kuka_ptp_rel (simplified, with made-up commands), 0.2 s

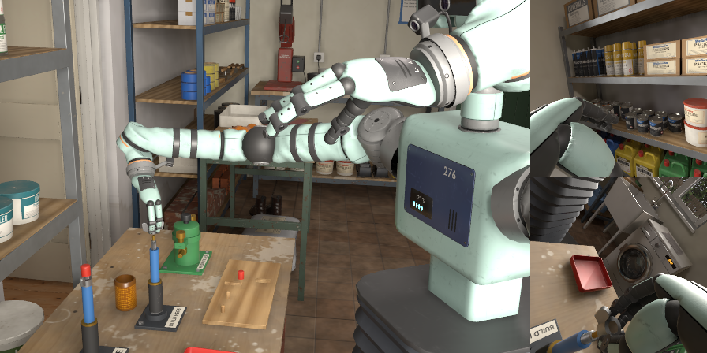R joints 54 61 -33 48 148 -124 -53, 502 -433 233, 0 0 -100, -4 100 0, 16, tips 12 25 104, 20 53 105, 5 53 105. L joints 16 123 14 113 107 -45 98, 466 306 610, 53 -52 -68, -83 -47 -29, 81, tips 13 10 103, 18 -89 104, 3 -89 105. Torso joints 334. Base. Camera 676 786 719, -32 -90 -29, -94 33 3

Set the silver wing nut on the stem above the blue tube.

R: PTP_REL {A1 0.00, A2 -0.60, A3 0.03, A4 -1.34, A5 0.14, A6 -0.40, A7 -0.67}
R: GRIP(0.4)
